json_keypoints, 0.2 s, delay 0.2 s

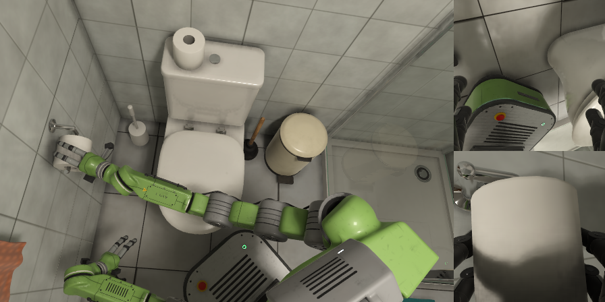R 779 206 703, 86 34 -37, -28 -28 -92, 93, tips 18 -57 147, 18 52 147, -18 49 147, -18 -50 147. L 419 289 495, -1 -42 -91, 55 -76 34, 126, tips 18 74 147, 18 -74 147, -18 -74 147, -18 74 147. Camera 239 147 1762, 19 -32 -93, -65 -75 12
{"right": {"points": [675.6, 164.7, 747.6, 795.2, 221.6, 754.8, 763.0, 190.0, 651.2], "thumb": [18.4, -57.2, 146.6], "index": [18.4, 51.8, 146.7], "middle": [-18.4, 49.2, 146.8], "ring": [-18.4, -49.9, 146.7]}, "left": {"points": [420.9, 338.4, 604.4, 459.6, 232.9, 520.0, 378.8, 344.1, 470.5], "thumb": [18.4, 74.0, 146.6], "index": [18.4, -74.1, 146.5], "middle": [-18.4, -74.1, 146.5], "ring": [-18.4, 74.1, 146.5]}}

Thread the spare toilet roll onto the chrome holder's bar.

{"right": {"points": [675.8, 164.3, 743.1, 795.8, 221.4, 751.6, 763.1, 189.1, 645.6], "thumb": [18.4, -58.4, 146.7], "index": [18.4, 53.5, 146.6], "middle": [-18.4, 50.7, 146.7], "ring": [-18.4, -51.2, 146.6]}, "left": {"points": [420.7, 338.4, 604.5, 459.4, 233.0, 520.1, 378.7, 344.2, 470.6]}}
